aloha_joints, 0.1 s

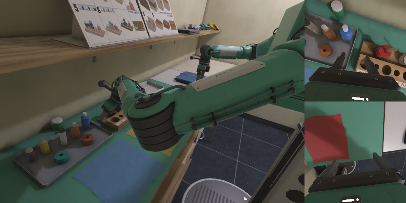R joints 30 67 -44 121 -113 90 -135, 446 -367 163, 0 0 -100, 0 -100 0, 110. L joints 58 39 -78 84 40 -63 -119, 721 253 88, 49 6 -87, 12 -99 0, 63. Torso joints 736. Base. Camera 237 743 546, 39 -79 -48, -86 -49 10
[1.020, 0.675, -1.369, 1.471, 0.700, -1.091, -2.076, 0.57, 0.520, 1.171, -0.760, 2.109, -1.968, 1.578, -2.363, 1.00, 0.736, 0.000, 0.000, 0.000]

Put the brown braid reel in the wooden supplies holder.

[1.007, 0.732, -1.356, 1.469, 0.710, -1.072, -2.073, 0.57, 0.520, 1.171, -0.760, 2.109, -1.969, 1.579, -2.363, 1.00, 0.736, 0.000, 0.000, 0.000]
